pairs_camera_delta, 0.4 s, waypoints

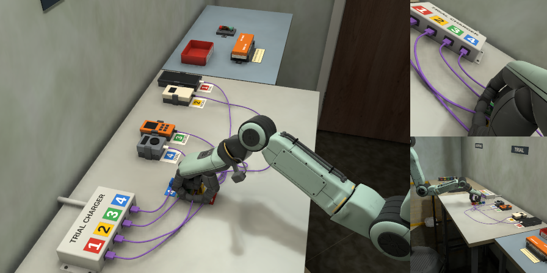R -32 163 1030, -11 83 54, -95 -25 19, 0, tips 23 47 128, 26 61 130, 8 54 76, -13 51 68. Base. Camera 1620, 1 -78 -62

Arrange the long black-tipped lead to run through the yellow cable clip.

position x=+0 y=+0 z=+0 grip=+2 thumb thumb_x=-1 thumb_y=-9 thumb_z=+1 index index_x=-2 index_y=+13 index_z=+0 middle middle_x=+0 middle_y=+0 middle_z=+8 ring ring_x=+0 ring_y=+0 ring_z=+8 | base forward=+0 left=+0 turn_left=+0.0
